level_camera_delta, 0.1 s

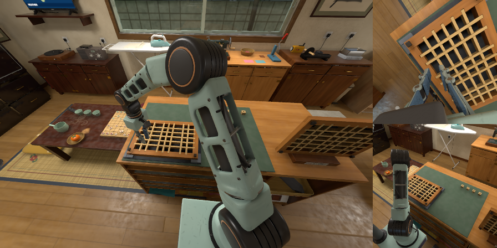R -231 564 406, 0 100 -1, 38 0 93, 26. Base. Head 5 48. Camera 695, 0 74 67, 100 0 0

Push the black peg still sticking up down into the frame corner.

R443508485501481501500 E500500
